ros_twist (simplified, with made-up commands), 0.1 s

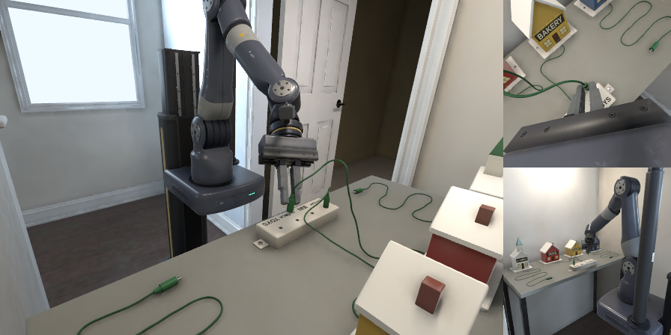R 507 -95 98, 51 -37 -77, -50 -86 8, 11. Base. Camera 797 -436 309, -73 61 -33, 63 77 3

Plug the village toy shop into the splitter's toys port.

twist: {linear: {x: -0.040, y: -0.005, z: -0.065}, angular: {x: 0.11, y: 0.05, z: -0.30}}
gripper: {position: 0.000}
cmd_vel: {linear: {x: 0.000, y: 0.000}, angular: {z: 0.00}}
